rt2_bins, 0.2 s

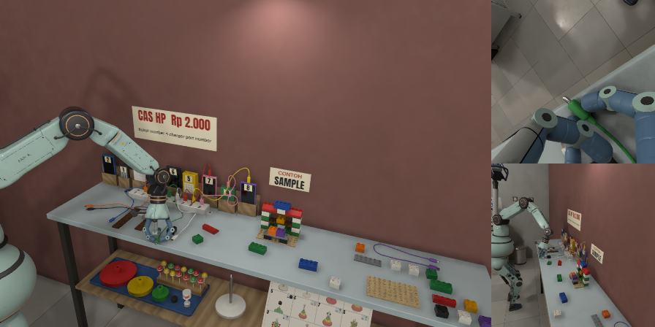R 235 -474 6, -40 -7 -91, 90 13 -40, 26, tips 0 27 99, 16 9 133, -16 9 133. Base. Camera -825 -956 829, 91 13 -39, 16 -99 4

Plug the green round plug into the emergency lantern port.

0 128 128 128 128 128 128 216 128 128 128 125 126 129 131 126 129 128 128 128
